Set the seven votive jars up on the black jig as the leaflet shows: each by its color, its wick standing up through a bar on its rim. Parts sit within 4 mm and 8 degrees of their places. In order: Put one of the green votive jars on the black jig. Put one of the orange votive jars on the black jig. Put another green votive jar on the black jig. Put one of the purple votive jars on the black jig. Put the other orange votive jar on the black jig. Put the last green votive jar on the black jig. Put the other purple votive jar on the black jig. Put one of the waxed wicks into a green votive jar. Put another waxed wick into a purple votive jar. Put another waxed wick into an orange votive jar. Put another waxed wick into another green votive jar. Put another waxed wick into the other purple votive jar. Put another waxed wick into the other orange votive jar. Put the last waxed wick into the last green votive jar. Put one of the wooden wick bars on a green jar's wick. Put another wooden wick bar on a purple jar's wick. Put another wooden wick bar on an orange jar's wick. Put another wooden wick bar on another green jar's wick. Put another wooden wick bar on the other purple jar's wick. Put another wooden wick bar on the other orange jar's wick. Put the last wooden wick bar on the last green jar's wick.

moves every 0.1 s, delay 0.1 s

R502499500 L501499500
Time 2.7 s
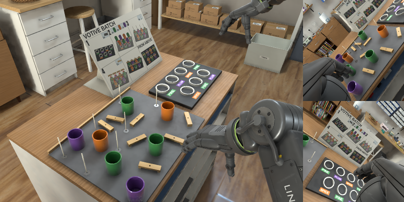C538 R569585445500600500431500572080t513490603i518589604m503590605r489590602l476588586e659552447 L532609338500600500569500428080t513510603i518411604m503410605r489410602l476412586e558591251

B503498499
B511494496
B522488493
L501500504 B533483490
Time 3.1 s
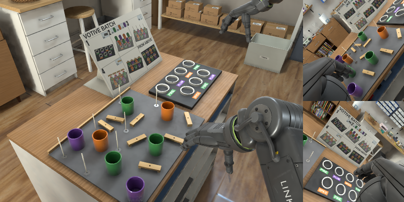C538 R569584448500600500432500573080t513490603i518589604m503590605r489590602l476588586e659552449 L532608341500600501568500427080t513510603i518411604m503410605r489410602l476412586e557591254

B542478487
B548473484
B553470482
B556469482
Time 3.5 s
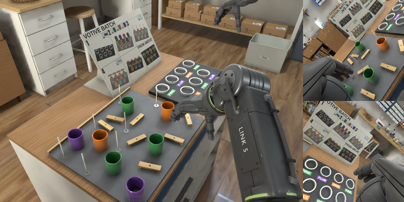C538 R568585473500600500435500576080t513490603i518589604m503590605r489590602l476588586e658552467 L526609368500600500565500424080t513510603i518411604m503410605r489410602l476412586e549591276

B557469482
B554470482
B550473483
B544476486
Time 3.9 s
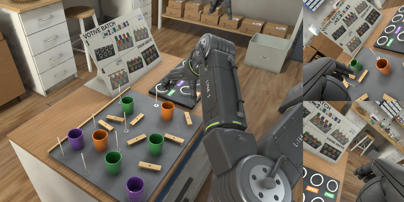C538 R569585504500600500439501579080t513490603i518589604m503590605r489590602l476588586e659552493 L522609401500600500561500421080t513510603i518411604m503410605r489410602l476412586e540591307

R502498497 B535481489
B525486492
B514492495
hold
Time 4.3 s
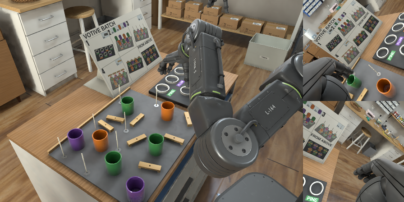C538 R571585521500600500441500581080t513490603i518589604m503590605r489590602l476588586e660551510 L520609420500600500559500419080t513510603i518411604m503410605r489410602l476412586e535591328

hold
hold
hold
hold
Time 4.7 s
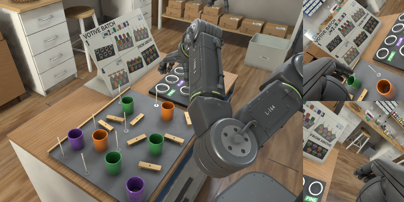C538 R571584520500600500441500581080t513490603i518589604m503590605r489590602l476588586e660552511 L520609419500600500559500419080t513510603i518411604m503410605r489410602l476412586e534591330

hold
hold
hold
hold
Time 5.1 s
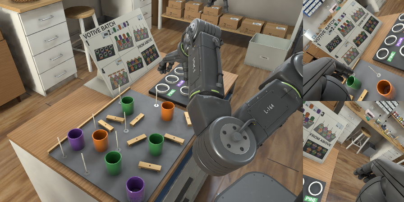C538 R571585521500600500441500581080t513490603i518589604m503590605r489590602l476588586e660552511 L520609420500600500559500419080t513510603i518411604m503410605r489410602l476412586e534591330

Li501500500r500506501l500501500
Lm501500500r500528499l501515506
Li502500500r501551479l504541500
Lm502500500r502546457l506552478
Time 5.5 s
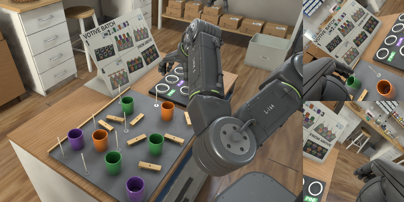C538 R571585521500600500441500581080t513490603i518589604m503590605r489590602l476588586e660552511 L520609420500600500559500419080t513510603i519411604m504410605r490430602l477422590e534591330

Lr500525460l504535462
Lr501505476l501512467
Ll500501486
Lr500499497
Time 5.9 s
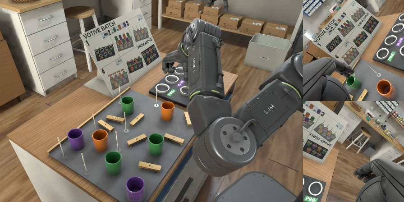C538 R571585521500600500441500581080t513490603i518589604m503590605r489590602l476588586e660552511 L520609420500600500559500419080t513511603i520411604m505410605r491467558l482467554e534591330

Lr500500499l501500498
L501500500r500500499
L500500501501500499500r500500499
L498501503l500500499
L497501504502501498500e498505503
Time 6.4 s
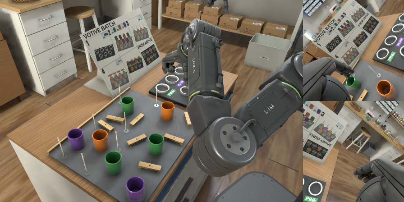C538 R571585521500600500441500581080t513490603i518589604m503590605r489590602l476588586e660552511 L520609420501600501559500419080t513511603i520411604m506410605r491467556l482468551e534591330

L495502505502501497500e496508506
L494503507503502496500e496510506
L493504509503502496500e494509509
L492505511503502496500e493509510
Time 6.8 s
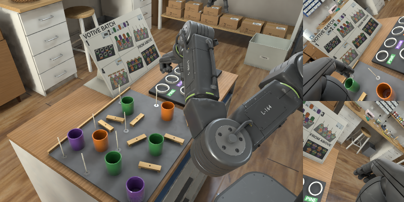C538 R571585521500600500441500581080t513490603i518589604m503590605r489590602l476588586e660552511 L518610422505600503557500418080t513511603i520411604m506410605r491467555l482468551e533593332

L491505512504503495500e494510509
L490506514504503495500e493510511
L489507516504504495500e492510513
L489508518504504496500e491509514
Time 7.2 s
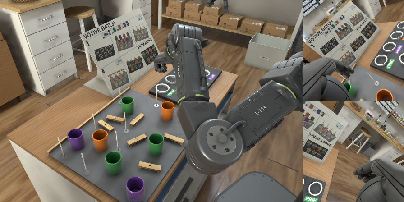C538 R571585521500600500441500581080t513490603i518589604m503590605r489590602l476588586e660552511 L515612427511599506555499416080t513511603i520411604m506410605r491467555l482468551e531596335

L488508520504504496500e490508516
L487508520503505497500e489506518
L487507521503505497500e489505518
L486508521502505498500e489504518
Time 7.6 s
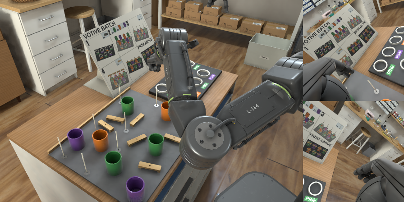C538 R571585521500600500441500581080t513490603i518589604m503590605r489590602l476588586e660552511 L510615434516598509550500413080t513511603i520411604m506410605r491467555l482468551e528599340

L485507522502505499500e489502518
L484507521501504501500e489498518
L483507520501504502500e489495519
L482506518500503502500e490493517
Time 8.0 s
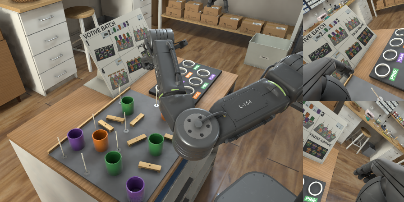C538 R571585521500600500441500581080t513490603i518589604m503590605r489590602l476588586e660552511 L505618441518598509545500411080t513511603i520411604m506410605r491467555l482468551e524599346

L481505516499503503500e490490517
L479504513499502504500e491489516
L477503510498502505500e492487514
L476502506498501505500e494487510
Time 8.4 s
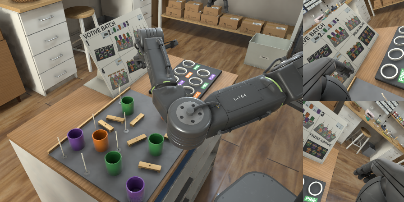C538 R571585521500600500441500581080t513490603i518589604m503590605r489590602l476588586e660552511 L498620447516598507542500409080t513511603i520411604m506410605r491467555l482468551e521596352

L475501503498500506500e495486508
L475500501498499506500e495485508
L476499498498498506500e496487507
L477498496497498506500e497488505
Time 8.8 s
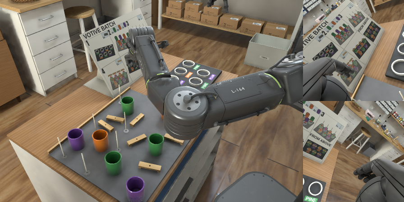C538 R571585521500600500441500581080t513490603i518589604m503590605r489590602l476588586e660552511 L489621448510599505541500409080t513511603i520411604m506410605r491467555l482468551e519592355

L478498494497498505500e497489504
L479497494498498505500e498490503
L482497493498498505500e498491502
Re499500499 L484497493498498504500e499492502
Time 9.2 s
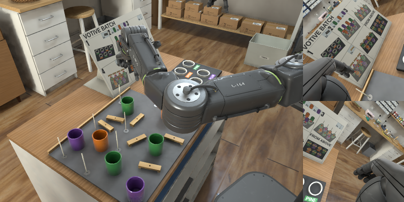C538 R571585521500600500441500581080t513490603i518589604m503590605r489590602l476588586e660551511 L481620446504600502543500410080t513511603i520411604m506410605r491467555l482468551e518588357

L488497494499498503500e499494503
L491497495499499503500e499496503
L495498497e500498502
L498499498e500499502
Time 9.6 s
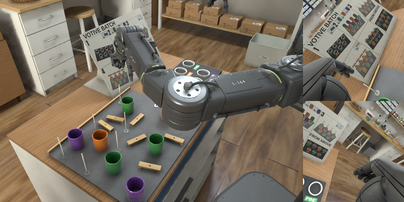C538 R571585521500600500441500581080t513490603i518589604m503590605r489590602l476588586e660551511 L476620444501600500545500411080t513511603i520411604m506410605r491467555l482468551e518585357

Le499499502
hold
hold
hold
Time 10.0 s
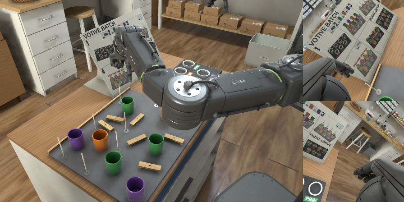C538 R571585521500600500441500581080t513490603i518589604m503590605r489590602l476588586e660551511 L476620444500600500545500411080t513511603i520411604m506410605r491467555l482468551e518585357

hold
hold
hold
L503498500
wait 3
R504502501500499501500 L501503499t500498500i500504501m500502500
R507504502500497502500 L501509499t500493501i500510501m500507500
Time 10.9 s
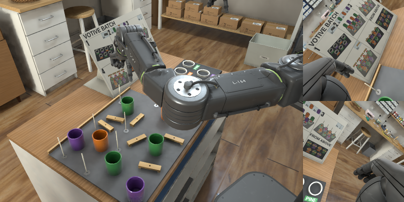C538 R571585521500600500441500581080t513490603i518589604m503590605r489590602l476588586e660551511 L476620444500600500545500411080t513510603i520411604m506411605r491467555l482468551e518585356

R513508505499494503500e519504505 L501521499t500491501i500512501m500512500
R519512507499491505500e528511509 L502532500500499500500t500492501i500505500m500511500
R526517510498487506500 L502542500t500494500i500503500m500505500
R531522513498484508500 L502548499t500496500i500501500
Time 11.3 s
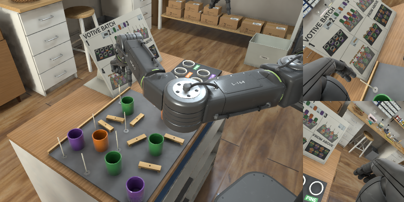C538 R575588523496600499435498576080t513490603i518589604m503590605r489590602l476588586e666552513 L476627444500600500545500411065t513501605i520422606m505423605r491467555l482468551e518586356

R535524515497482509500 L502545499t500487500i500507500m500506499r500499499l500499498
R537526515497481510500 L501538499t500497500i500501500m500502500r500499500l500500499
R537526515497481510500 L501526499t500501500
R537527515498481510500 L501517499t500505500r500500501
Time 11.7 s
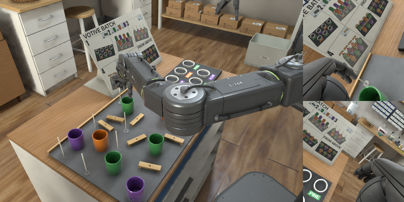C538 R586596527487599495421493561080t513490603i518589604m503590605r489590602l476588586e683563517 L476642444500600500545500411054t513493605i520426606m505426605r492466555l482467549e518589356

R537526516498481509500 L501508500m500499500
R537527516497481509500
R536527516497481509500
R536527516497481510500
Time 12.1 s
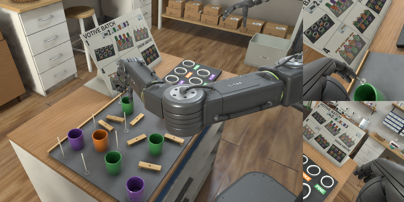C538 R598606532478597488411485542080t513490603i518589604m503590605r489590602l476588586e700575516 L476645444500600500546500411059t513497605i520425606m505425605r492466556l482468550e518590357

R536526516498481510500
R536526516498482510500
R534525515498482509500
R531523514498483509500
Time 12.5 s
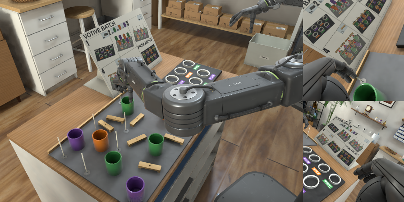C538 R609615537470593480406475523080t513490603i518589604m503590605r489590602l476588586e711584512 L476645444500600500546500411060t513497605i520424606m505425605r492466556l482468550e518590357

R526519512499486507500
R520515509499489506500
R514510506499492504500
R509506503
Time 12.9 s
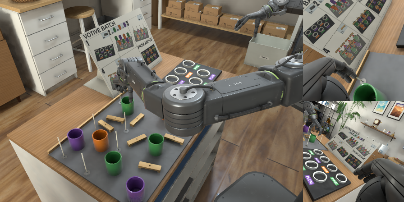C538 R617621541466590473406467508080t513490603i518589604m503590605r489590602l476588586e714589511 L476645444500600500546500411060t513497605i520424606m505425605r492466556l482468550e518590357

R505503501500497501500
hold
hold
hold
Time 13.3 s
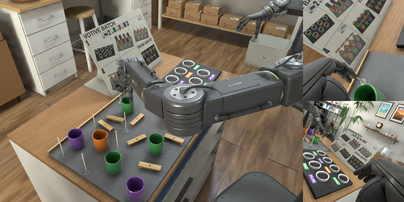C538 R619622542466590472406466505080t513490603i518589604m503590605r489590602l476588586e714590511 L476645444500600500546500411060t513497605i520424606m505425605r492466556l482468550e518590357

hold
hold
R501499499
L500500499
R502499499
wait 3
L501505499t500503500i500497500m500496500
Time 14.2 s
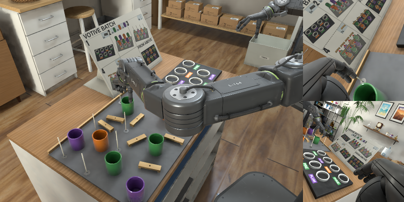C538 R619622542466590472406466505080t513490603i518589604m503590605r489590602l476588586e715590510 L476646444500600500546500411060t513497605i520424606m505425605r492466556l482468550e518590357

L501511499t500504500
L501518499t500503500i500497500
L501521499e498502505
Re499496501 L501519499
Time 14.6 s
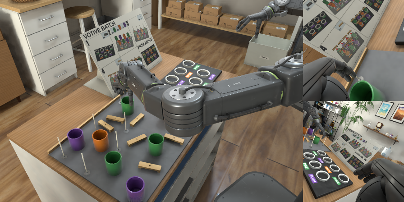C538 R619622542466590472406466505080t513490603i518589604m503590605r489590602l476588586e715590510 L476650444500600500546500411067t513500605i520421606m506421605r492466556l482468550e518591357

L500514500
hold
hold
L501500499
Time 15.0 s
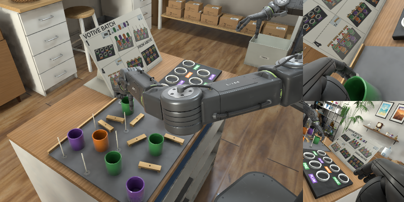C538 R619622542466590472406466505080t513490603i518589604m503590605r489590602l476588586e715589510 L476654444500600500546500411067t513501605i520421606m506421605r492466556l482468550e518591358

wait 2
Lt500496500i500504500m500505500
hold
Lt500496500i500504500m500505500
Lt500496500i500504500m500505500
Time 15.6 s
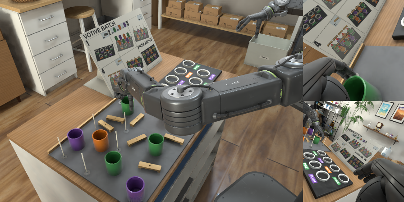C538 R619622542466590472406466505080t513490603i518589604m503590605r489590602l476588586e715589510 L476655444500600500546500411061t513498605i520424606m505425605r492466556l482468550e518591358

Lt500496500i500504500m500505500
Lt500496500i500504500m500505500
Lt500496500i500504500m500505500
Lt500500499i500504500m500505500
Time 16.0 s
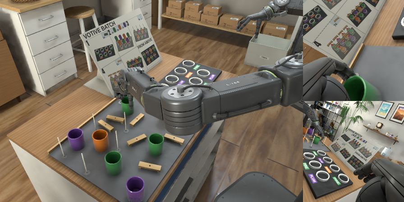C538 R619622542466590472406466505080t513490603i518589604m503590605r489590602l476588586e715589510 L476655444500600500546500411052t513494605i520429606m505430605r492466556l482468550e518591358

Lt500501500i500504500m500501500
Li500505500
Li500505500m500499500
Lt500496500i500501500m500502500
Lt500489499i500503499m500505499r500500499l501499499
Lt501483499i499505499m500507499r500500497l501500498
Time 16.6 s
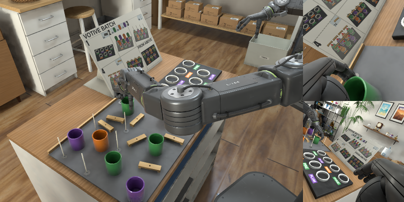C538 R619622542466590472406466505080t513490603i518589604m503590605r489590602l476588586e715589510 L476655444500600500546500411048t513494604i520434606m505433605r492466556l482468550e518591358

Lt501483499i499508499m500507498l501500498
Li499509499m500509498r500500498l501500498
Lr500500498l501500498
Lt501484498r500500498l500500498
Lr500500498l500500498
hold
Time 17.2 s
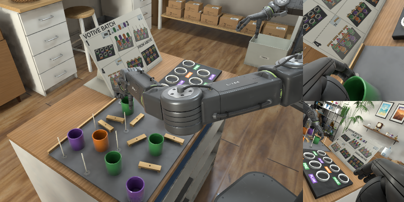C538 R619622542466590472406466505080t513490603i518589604m503590605r489590602l476588586e715589510 L476655444500600500546500411045t513492605i520434605m506434605r492466551l483467546e518591358

Lr500500498l500499498
L501495500
L501490500
L501482499r500499498l500499499
L502476501
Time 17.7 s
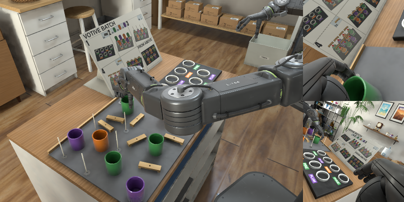C538 R619622542466590472406466505080t513490603i518589604m503590605r489590602l476588586e715589510 L476653444500600500546500411045t513492604i520434605m506434605r492466549l482466544e518591358

L507477508
L515483518
L526490532
L534493544
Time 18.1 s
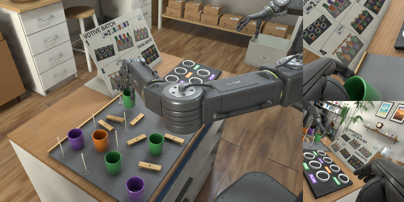C538 R619622542466590472406466505080t513490603i518589604m503590605r489590602l476588586e715589510 L479646447500600500546500411045t513492604i520434605m506434605r492465548l482465543e518590358

L540495551r500499499l500499500
L543496554
L545497555501501501500e493503543
L545497555
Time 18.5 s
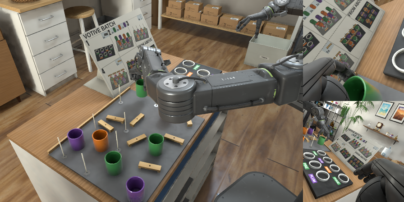C538 R619622542466590472406466505080t513490603i518589604m503590605r489590602l476588586e715589510 L492645464500600500546500411045t513492604i520434605m506434605r492464547l482465543e515591368

L544497555
L544498556
L544498556
L545499555e507503558
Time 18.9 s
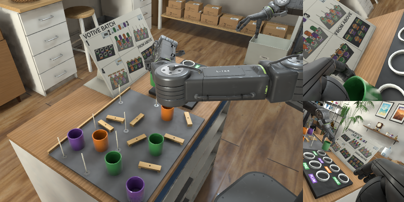C538 R619622542466590472406466505080t513490603i518589604m503590605r489590602l476588586e715589510 L506645483499600500545500411045t513492604i520434605m506434605r492464547l482465543e514593385

L545499555
L544499555
L544498555
L544498555
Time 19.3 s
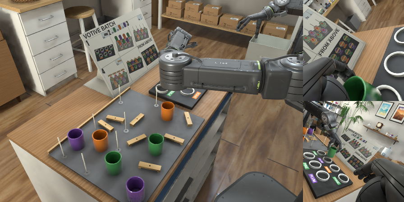C538 R619622542466590472406466505080t513490603i518589604m503590605r489590602l476588586e715589510 L521645502499600500545500411045t513492604i520434605m506434605r492464547l482465543e517594404

L544499555e530502560
L544499555e535500559
L542500553
L540500549
